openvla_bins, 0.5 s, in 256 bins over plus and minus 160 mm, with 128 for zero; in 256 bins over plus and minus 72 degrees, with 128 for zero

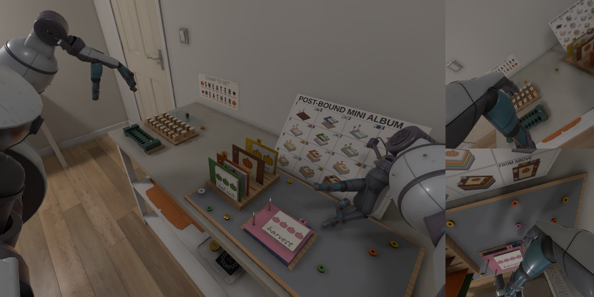R 280 158 601, -96 26 13, 28 93 24, 69, tips 21 -3 154, 21 117 155, 9 54 93. L -415 -220 842, 3 83 55, -76 38 -53, 119, tips 21 14 152, 30 -130 154, 6 -130 154. Base. Camera 1353, -3 -83 -55

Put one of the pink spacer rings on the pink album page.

134 133 134 149 109 106 101 128 136 128 129 115 119 128 128 128 128 128 128 128 128 128 255 128 128 128 128 128 128 128 128 128 128 128 128
